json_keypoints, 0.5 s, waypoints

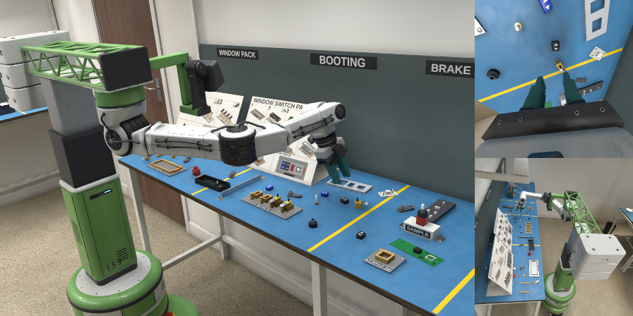R 723 514 968, 26 20 -94, 6 97 22, 36. Base. Camera 1516 -553 1581, -72 59 -37, 66 75 -10
{"arm": {"points": [691.3, 489.7, 1081.3, 721.3, 486.3, 961.8, 724.7, 541.0, 974.4]}, "base": [0.0, 0.0, 0.000]}

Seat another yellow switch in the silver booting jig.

{"arm": {"points": [717.3, 527.8, 1039.0, 767.8, 512.0, 927.7, 754.1, 566.6, 927.9]}}
